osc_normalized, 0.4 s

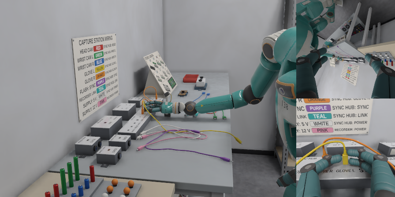R 390 -743 855, 83 -55 0, -55 -83 3, 13, tips 0 -17 129, 12 12 132, -12 14 132. L 416 306 1001, -13 -74 -66, 97 6 -25, 95, tips 0 58 146, 12 -54 147, -12 -54 146. Base. Camera 865 718 1275, -31 -92 -24, -94 33 -3

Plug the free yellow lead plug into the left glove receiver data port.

[-0.079, 0.049, 0.051, 0.000, 0.000, 0.000, 0.71, 0.000, 0.007, 0.000, 0.000, 0.008, -0.006, 0.000, 0.001, -0.005, 0.000, 0.000, 0.000, 0.000, 0.000, 0.000, -0.05, 0.000, -0.060, 0.000, 0.000, 0.091, -0.001, 0.000, 0.094, -0.001, 0.000, 0.000, 0.000]
